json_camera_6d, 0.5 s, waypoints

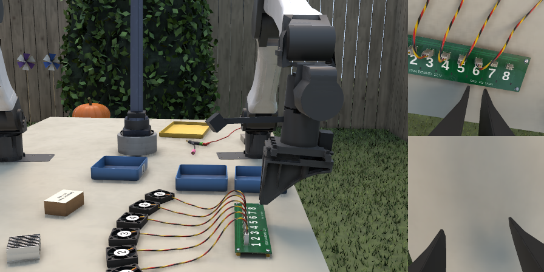R -432 7 768, -2 97 23, 100 0 7, 75. L 96 95 746, -8 98 21, 8 -20 98, 16. Camera 294, 1 -98 -21
{"right": {"position": [-0.432, 0.007, 0.768], "rotation": [-0.073, -0.227, 0.971, 0.997, -0.001, 0.075], "gripper": 0.075}, "left": {"position": [0.096, 0.095, 0.746], "rotation": [-0.994, -0.090, 0.058, 0.075, -0.201, 0.977], "gripper": 0.016}}

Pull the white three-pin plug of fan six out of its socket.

{"right": {"position": [-0.432, 0.007, 0.768], "rotation": [-0.073, -0.227, 0.971, 0.997, -0.001, 0.075], "gripper": 0.075}, "left": {"position": [0.091, 0.101, 0.745], "rotation": [-0.994, -0.092, 0.064, 0.082, -0.204, 0.975], "gripper": 0.016}}
